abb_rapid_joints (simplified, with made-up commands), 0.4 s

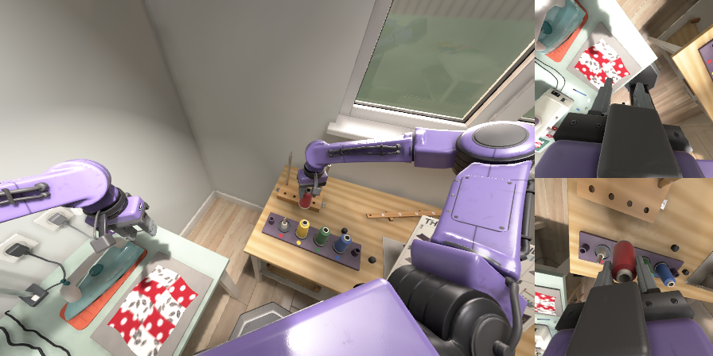R joints 127 56 34 110 -58 -73 74, 469 -304 208, 0 -1 -100, -22 -98 1, 41. L joints 155 42 26 123 -35 -74 62, 420 228 330, 0 0 -100, -9 -100 0, 40. Torso joints 829. Base. Camera 125 -24 782, 62 -21 -76, -31 -95 0
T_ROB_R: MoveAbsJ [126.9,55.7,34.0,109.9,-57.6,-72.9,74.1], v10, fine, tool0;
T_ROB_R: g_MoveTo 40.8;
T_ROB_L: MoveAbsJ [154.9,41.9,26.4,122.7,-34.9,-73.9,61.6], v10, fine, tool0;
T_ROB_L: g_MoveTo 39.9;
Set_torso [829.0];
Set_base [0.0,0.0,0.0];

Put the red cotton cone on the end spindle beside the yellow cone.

T_ROB_R: MoveAbsJ [122.5,44.4,37.9,114.6,-60.3,-66.1,85.0], v300, fine, tool0;
T_ROB_R: g_MoveTo 35.8;
T_ROB_L: MoveAbsJ [154.8,42.0,26.4,122.7,-34.9,-73.8,61.6], v10, fine, tool0;
